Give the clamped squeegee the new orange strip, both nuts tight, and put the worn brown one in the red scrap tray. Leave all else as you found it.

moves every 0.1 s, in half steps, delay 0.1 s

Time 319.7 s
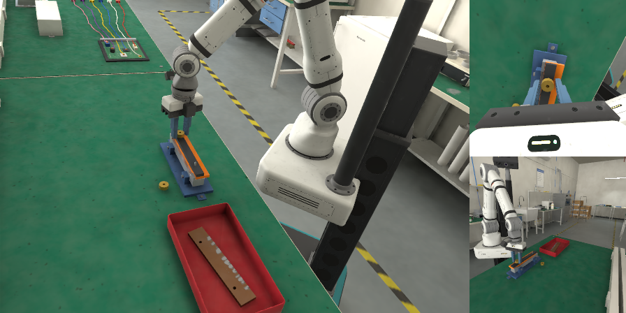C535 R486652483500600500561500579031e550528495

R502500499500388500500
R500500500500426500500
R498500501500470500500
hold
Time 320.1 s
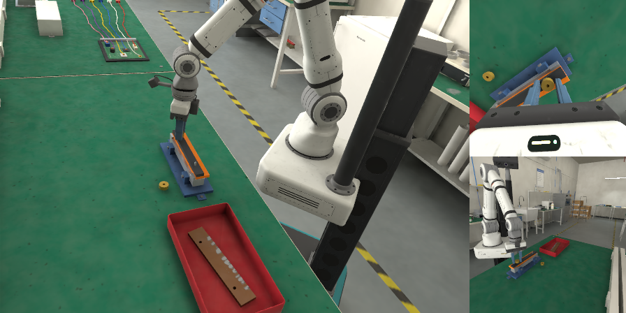C535 R487652483500600500504500600031e550528495

R500500500500500500469
hold
hold
hold
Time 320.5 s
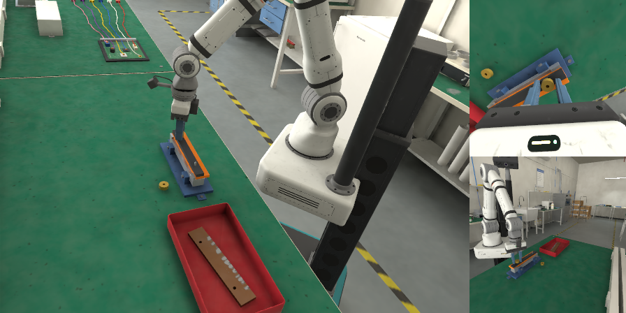C535 R486653483500600500501500600029e550528495

hold
hold
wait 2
R501498502500548500500
R501498502498594501500
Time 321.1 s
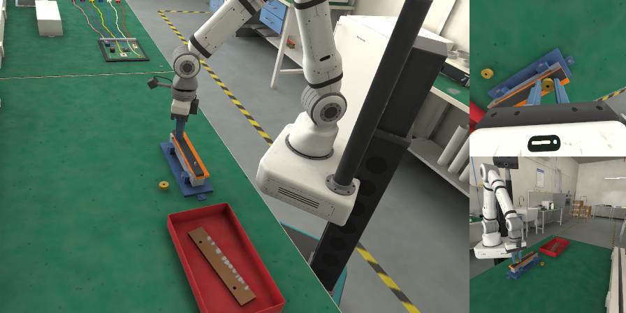C535 R486653483500600500501500600025e550528495

R501498502498618501500
R500498500497618499500
R500498500497620499500
R500498500497620499500
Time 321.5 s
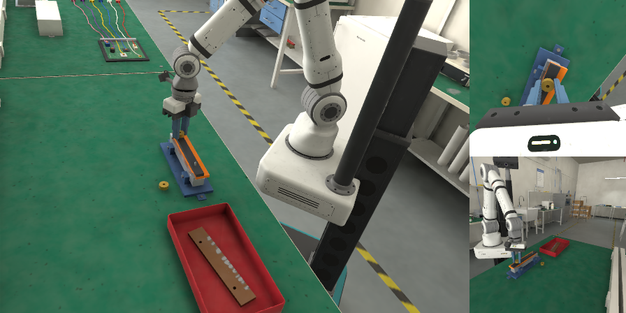C535 R486653483500600500567500574025e550528495

R500498500498620501500
R500498500498618501500
R500498500498618501500
R500498500498620501500
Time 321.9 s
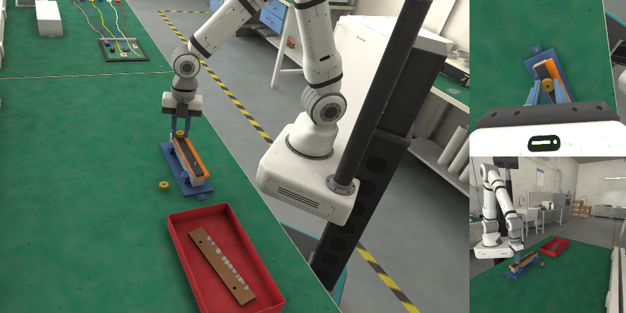C535 R486653483500600500600500500025e550528495

R500498500498620501500
R500498500498620501500
R500498500498618501500
R500498500497618499500
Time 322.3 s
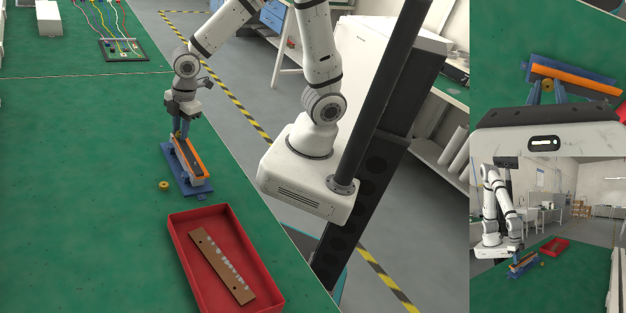C535 R487653483500600500567500425025e550528495

R500498500497620499500
R500498500497620499500
R500498500498620501500
R500498500498620501500
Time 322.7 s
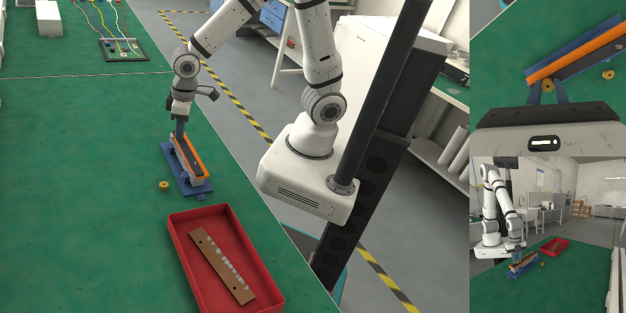C535 R487653483500600500490500401025e550528495

R500498500498620501500
R500498500498618501500
R500498500496618502500
R500498500496620502500
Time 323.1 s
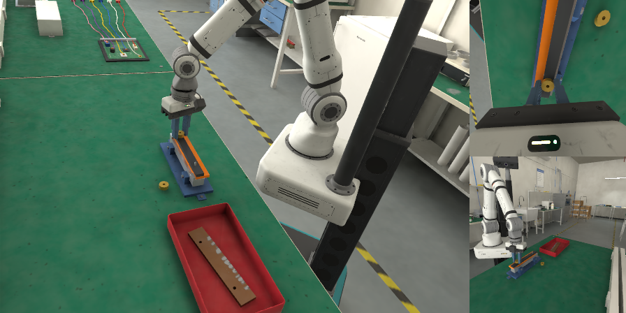C535 R486653483500600501419501441025e550528495

R501498502498620501500
R501498502498620501500
R500498500498620501500
R500500500498622501500
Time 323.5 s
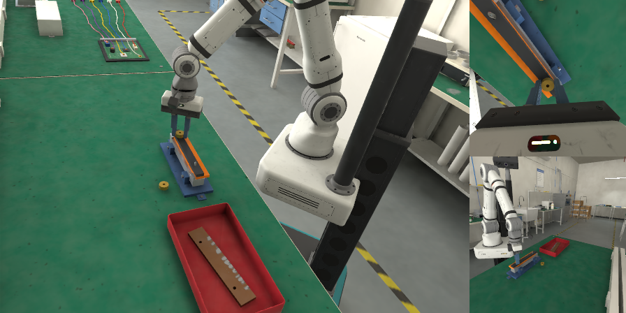C535 R486653483500600500402500520024e550528495

R500500500500622500500
R500500500500616500513
R500500500500576500500
hold
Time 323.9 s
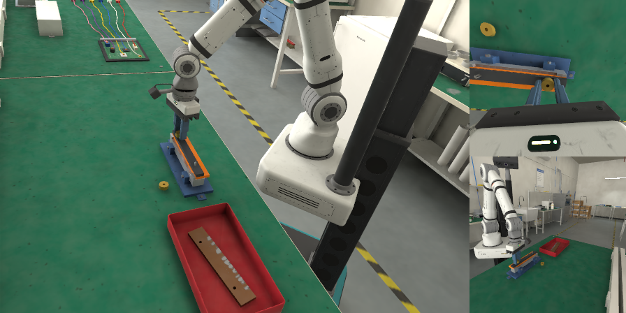C535 R487653483500600500447500585025e550528495

R500500500500506500500
hold
hold
hold
R500482500
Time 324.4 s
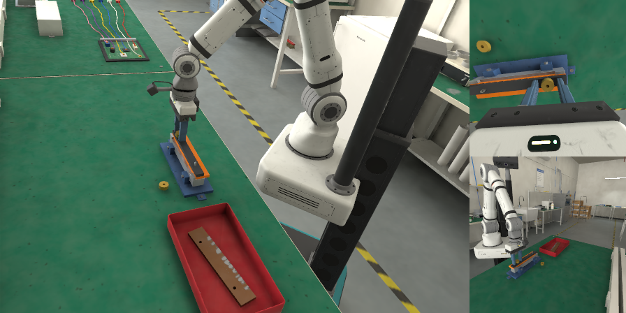C535 R486653483500600500460500592038e550528495

R501464497500496500504
R498450480500476500500
R497452461500452500500
R494464444500434500500
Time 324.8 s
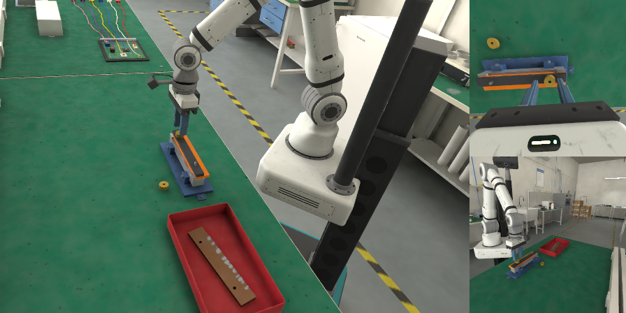C535 R486645480500600500450500587038e554526496

R492480436500426500500
R492492436500422500500
R493496438500422500500
R494498439500422500500
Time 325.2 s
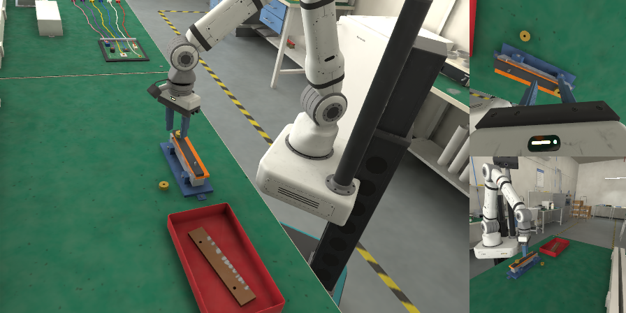C535 R485642468500600500414500550042e555526492

R493500442500422500500
R492502443500422500500
R494506444500422500500
R494512444500422500500
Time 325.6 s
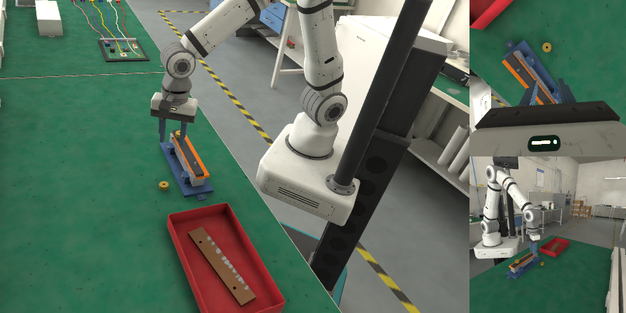C535 R483642456500600500400500498042e552528487

R495520446500422500500
R494532451498424501500
R495544457498424501500
R496556468500426500500
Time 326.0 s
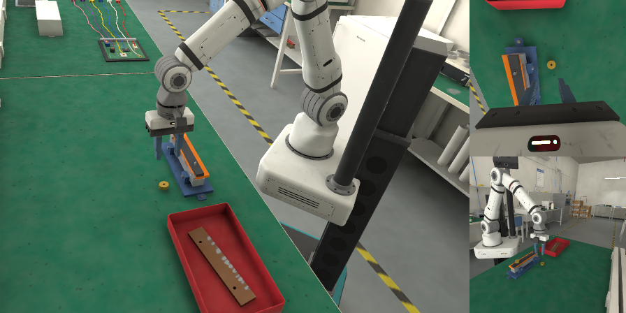C535 R482647446500600500416500446042e548531481

R497560479500432500500
R499552489500448500500
R500538496500466500500
R502520499501484502500
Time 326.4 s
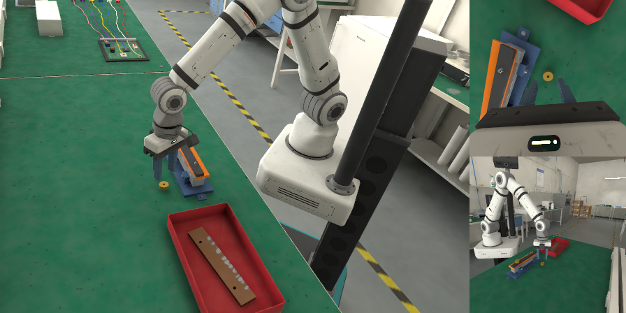C535 R482658442500600500446500416042e542536476

hold
hold
hold
hold
R500512500500500500494
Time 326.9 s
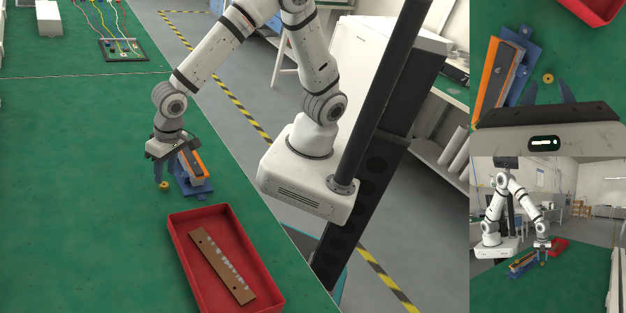C535 R482659441500600500450500414042e541537475

R500524500
R500536500
R500538500
R500532500
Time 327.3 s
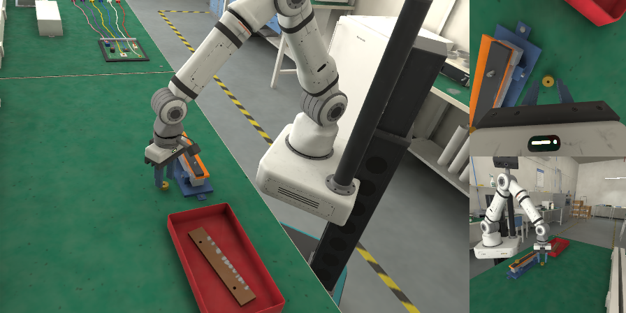C535 R482665441500600500450500414036e539539474

R500520500
R500510500
hold
R500500500
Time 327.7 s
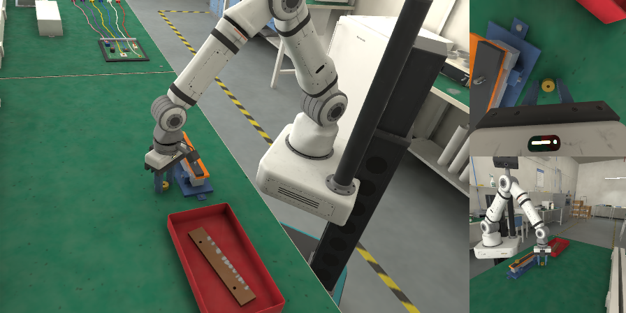C535 R482669441500600500450500414036e536541472

R500498500500500500464
hold
hold
hold
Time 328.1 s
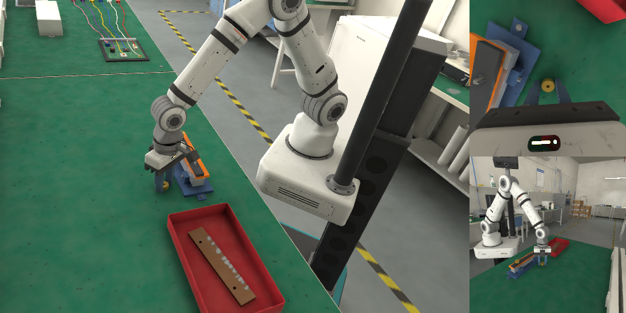C535 R482669441500600500450500414026e536541472

hold
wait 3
R500484500
R500466500500496500500
R500450500498476501500
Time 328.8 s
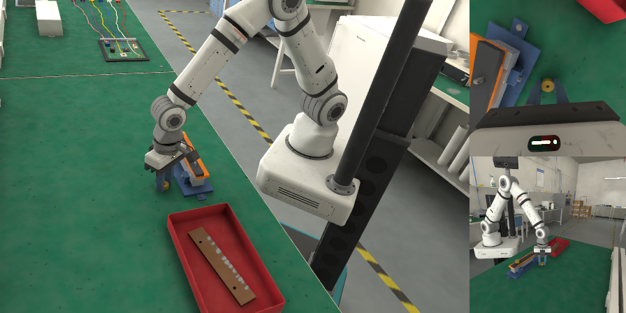C535 R482668441500600500450500414024e537541472

R501446502500452500500
R501446502500434500500
R504448503500428500500
R509452504500426500500
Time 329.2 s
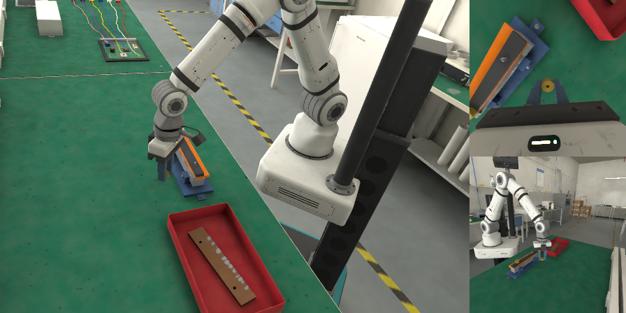C535 R482657442499600500476500403024e542536476

R513456507502424499500
R521464509503422501500
R526470513501424502500
R532478517500424500500
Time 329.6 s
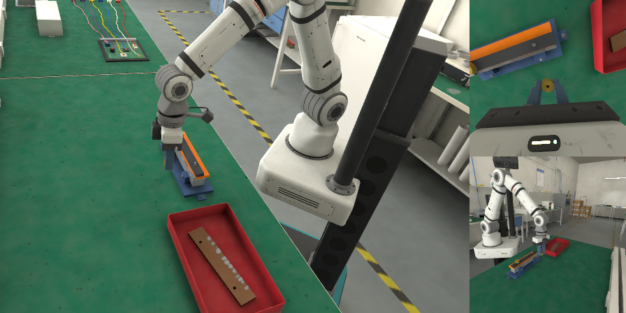C535 R484649443500600500529500404024e548532479

R535486518502424499500
R539494517502424499500
R543498520500424500500
R545502523500426500500
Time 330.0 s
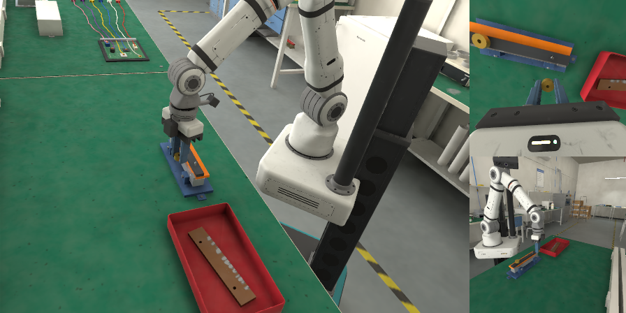C535 R491646446500600500574500432024e554528482

R545504523501430502500
R535510518501448502500
R523514513500468500500
R509512504501486497500
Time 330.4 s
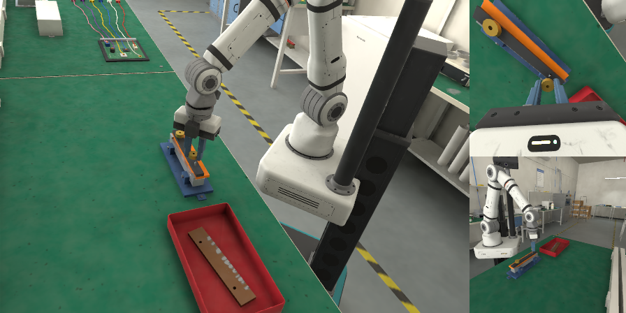C535 R500647451499600500596501473024e560526485

hold
hold
hold
hold
R501504502
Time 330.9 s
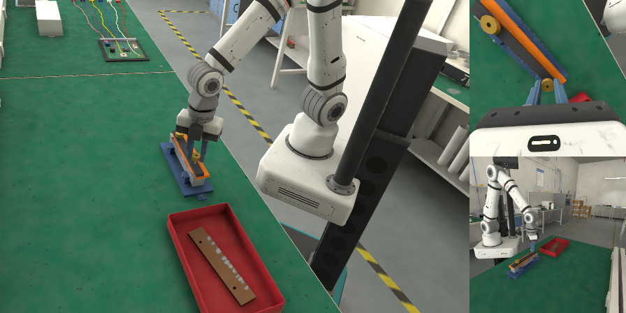C535 R501648451501600500598499479024e559526485

R499506503
R499510503
R500510500
R500510500
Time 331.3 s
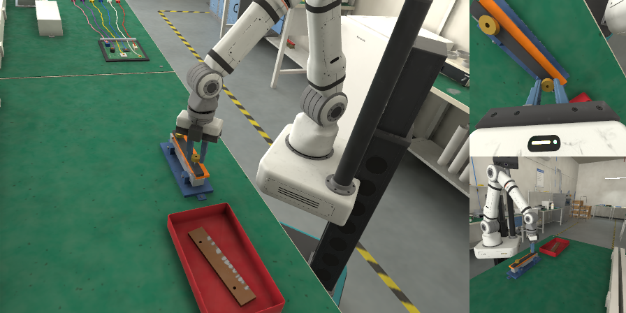C535 R501650452501600500598499479024e559526485

R500508500499498503500
R500508500
R500506500500500500500
R500504500
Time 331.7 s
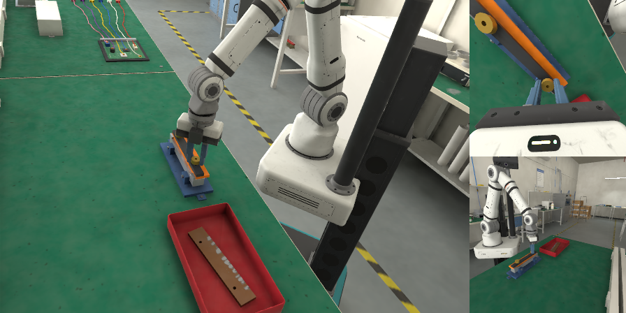C535 R501651451499600500598501480024e558526484

hold
hold
hold
R500502500500546500500
R500502500500592500500
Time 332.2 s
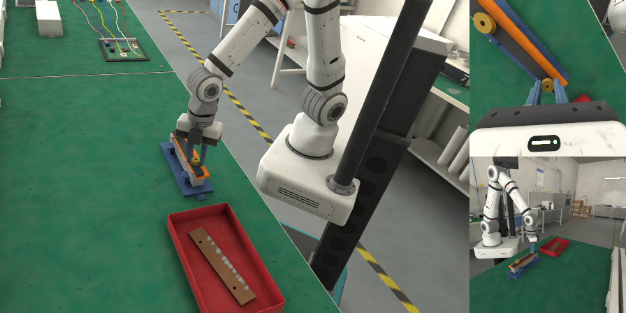C535 R501652451500600500598500479024e557527484

R500502500500618500500
R500502500499620498500
R500502500497620499500
R500502500497620499500
